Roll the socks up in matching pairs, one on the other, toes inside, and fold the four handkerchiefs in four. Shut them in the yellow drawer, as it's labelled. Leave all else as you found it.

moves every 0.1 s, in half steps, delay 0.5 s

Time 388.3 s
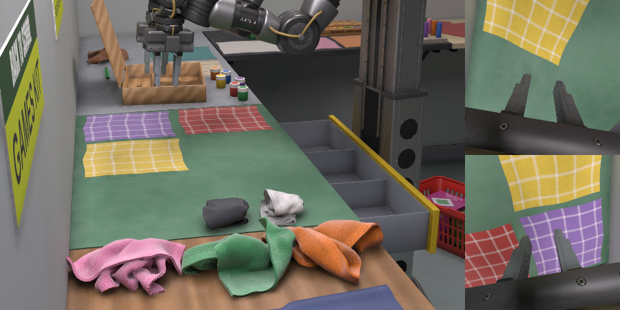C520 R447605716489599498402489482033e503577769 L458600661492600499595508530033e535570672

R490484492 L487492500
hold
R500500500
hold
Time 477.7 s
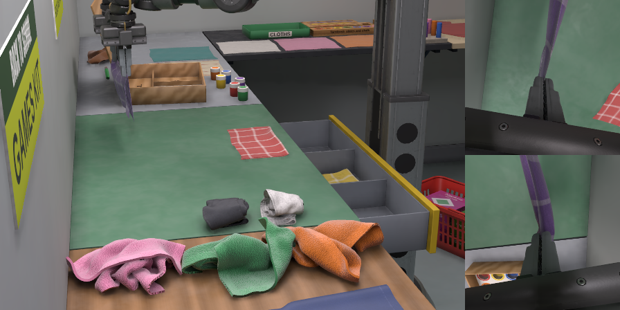C520 R419608745500600500406500467002e489545768 L435608699500600500594500533002e509554693

R499500504 L497500501 B500500514
R499500508 L496500505
hold
R499500504
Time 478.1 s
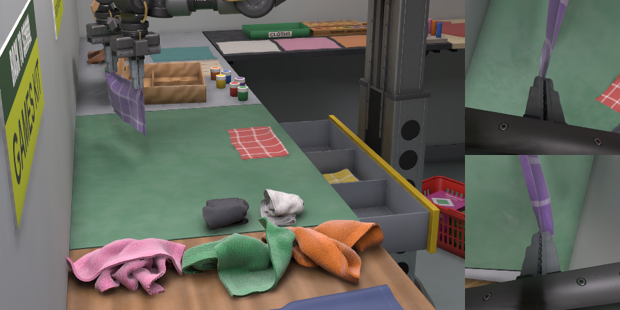C520 R423608713500600500413500450002e487544750 L447608671500600500587500550002e520554679

hold
hold
hold
hold
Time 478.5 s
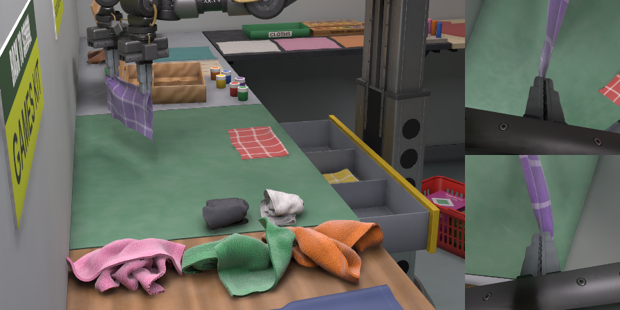C520 R424608707500600500416500447002e487545747 L450608665500600500585500553002e522553678

hold
hold
hold
hold
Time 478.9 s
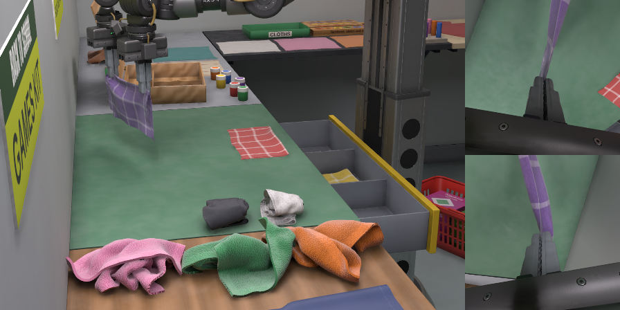C520 R424608707500600500415500447002e487545748 L449608665500600500585500553002e522553678

hold
hold
hold
hold
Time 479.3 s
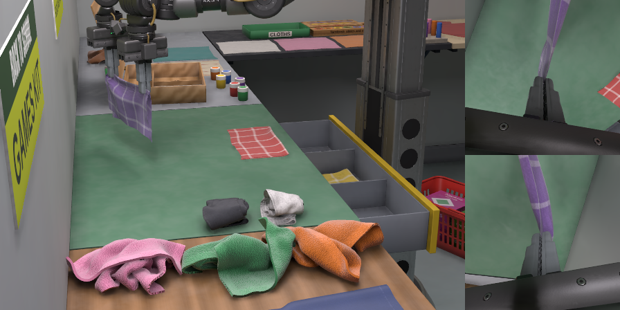C520 R424608708500600500415500447002e487545748 L449608666500600500585500553002e522553678

hold
hold
hold
R504502501500502500500 L500502500500502500500
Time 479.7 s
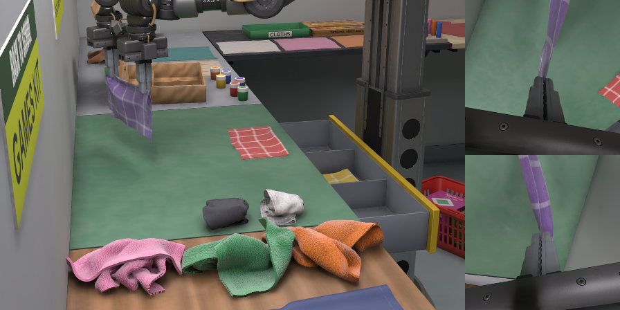C520 R424608707500600500415500447002e487545748 L449608665500600500585500553002e522553678

R508504503499504502500 L502504501499504502500
R513508505499506504500 L504508499499506504500
R520512505499508504500 L507512498499508504500
R526516505498510506500 L508516496498512506500
R530518506498514506500 L510518497496514505500
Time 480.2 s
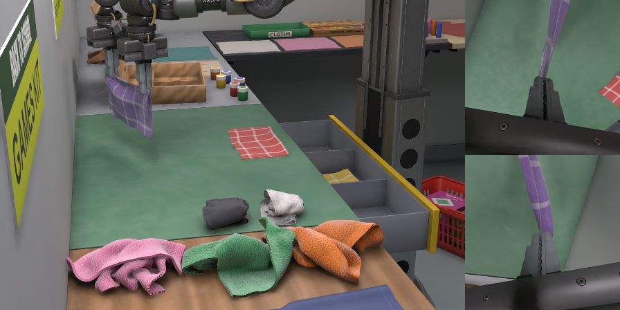C520 R424608707500600500415500447002e488545748 L449608665500600500585500553002e522553678

R533522507498516506500 L510520497496516507500
R535522508497516508500 L510522497497516508500
R537526509497516508500 L511524498497516508500
R537526509498516506500 L513524498497514508500
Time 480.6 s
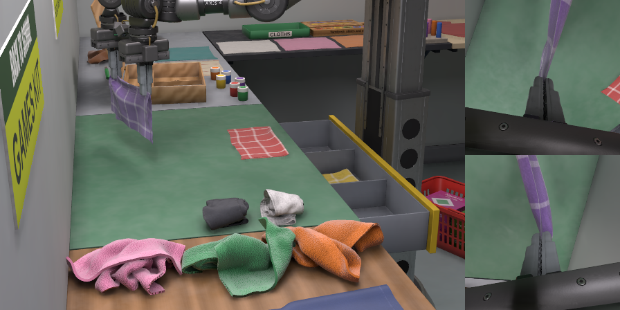C520 R426609708498600499413498450002e490550749 L450609665498600499587502550002e523556678

R537526509498514506500 L513524498498514506500
R537524509498514506500 L513526498498514506500
R533524507496512505500 L513524500496512505500
R529522508498510506500 L515522501496510505500
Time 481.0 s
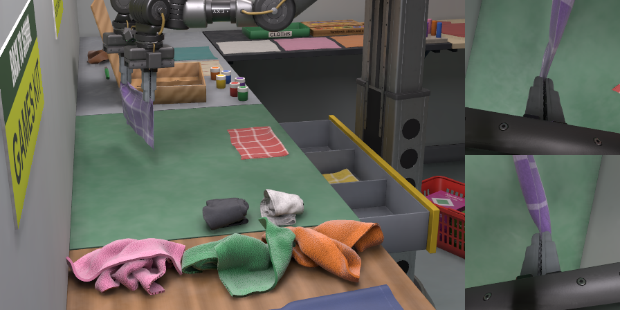C520 R433613709493600498409493460002e497561753 L452613665493600498591507540002e528562678

R528520505498506506500 L515520501498508506500
R526518505499504504500 L516518501
R524518504499502504500 L520518503499502504500
R522518503499502504500 L522518503499502504500
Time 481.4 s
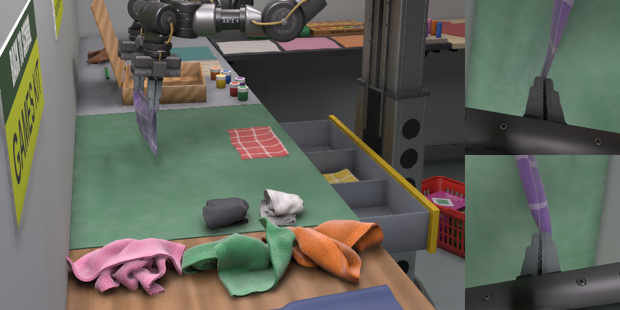C520 R440619711489599497405488470002e503569758 L454618664489599497595512530002e534568678

R523520506499502504500 L522518503498502506500
R523518506500502506500e521516507 L524518504
R528522505500500506500 L528522505498500506500
R530522504500500506500 L530524506498500506500
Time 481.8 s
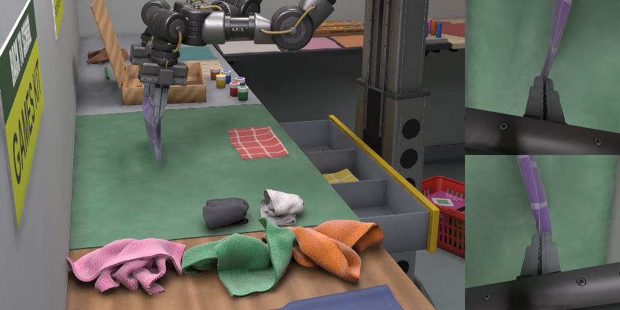C520 R446623712485599496404485475002e508574761 L457623665485599496596515525002e539573679

R532526507498500506500 L532526507498500506500
R531526509498502506500 L532526507498500506500
R533528509498500506500e535526529 L533528509499500508500
R533528509500500506500e534526535 L533528507499500508500
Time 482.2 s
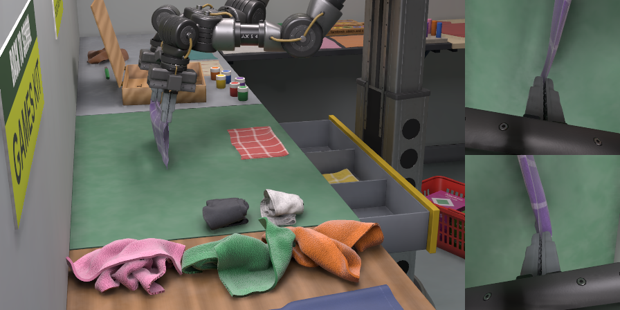C520 R451627713482598495405481476002e512578764 L462626665482598495595519524002e545578679

R533528509497500508500e535524533 L533528507497500508500e552524509
R532528507497500508500e538520526 L532528507498500506500e551524505
R532528507497500508500e540520520 L532528507497500508500
R532526507499500508500 L532526507497500508500
